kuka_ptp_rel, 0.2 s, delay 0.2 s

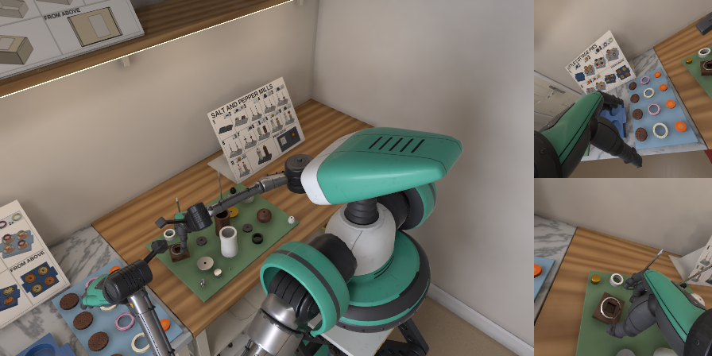R joints 87 -12 -90 65 42 -85 110, 535 195 70, 10 21 -97, 91 -42 0, 51, tips 15 2 125, 15 92 125, 6 44 75, -10 41 66, -22 39 60. L joints -3 56 56 126 64 -108 16, 342 480 239, 0 0 -100, -96 -26 0, 96, tips 15 12 123, 21 -106 124, 4 -106 125, -13 -107 122, -28 -104 102. Torso joints 260. Base. Camera -231 600 1037, 52 -55 -65, -73 -69 0

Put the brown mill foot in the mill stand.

R: PTP_REL {A1 -1.31, A2 -0.83, A3 -0.69, A4 -1.73, A5 -0.95, A6 1.26, A7 0.15}
